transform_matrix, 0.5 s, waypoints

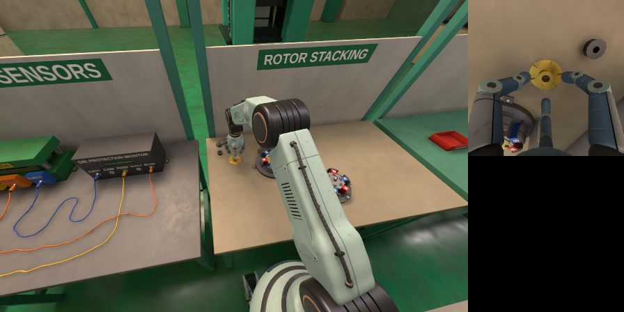R 609 86 49, 0 0 -100, 98 -21 0, 56, tips 0 -36 146, 32 18 146, -31 18 147. Base. Camera 47 196 700, 64 -12 -76, -18 -98 0
matrix: 0.210 0.978 -0.001 0.609 0.978 -0.210 0.001 0.086 0.001 -0.001 -1.000 0.049; gripper: 0.056; thumb: 0.000 -0.036 0.146; index: 0.032 0.018 0.146; middle: -0.031 0.018 0.147
base: 0.000 0.000 0.000

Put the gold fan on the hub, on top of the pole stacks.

matrix: 0.047 0.999 -0.002 0.609 0.999 -0.047 0.001 0.086 0.001 -0.002 -1.000 0.027; gripper: 0.041; thumb: 0.000 -0.029 0.146; index: 0.025 0.015 0.146; middle: -0.022 0.013 0.147
